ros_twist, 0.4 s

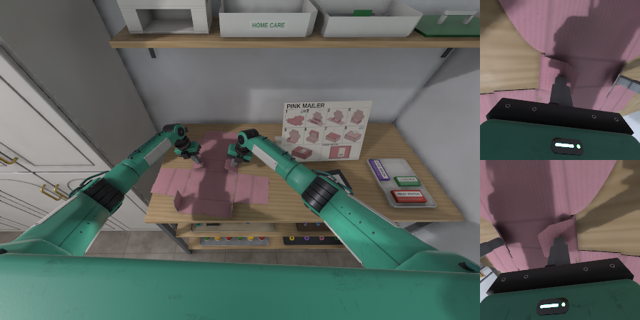R 679 60 33, 2 34 -94, -6 -94 -34, 0. L 689 238 35, -2 -34 -94, -7 -94 34, 0. Base. Head 2 52. Camera 132 5 779, 61 2 -79, 4 -100 0

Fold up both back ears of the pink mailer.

right_twist: {linear: {x: 0.003, y: 0.036, z: -0.030}, angular: {x: 0.00, y: 0.01, z: 0.00}}
right_gripper: {position: 0.000}
left_twist: {linear: {x: -0.002, y: -0.035, z: -0.030}, angular: {x: 0.00, y: 0.01, z: 0.00}}
left_gripper: {position: 0.000}
cmd_vel: {linear: {x: 0.000, y: 0.000}, angular: {z: 0.000}}
head: {pan: 0.00, tilt: 0.00}
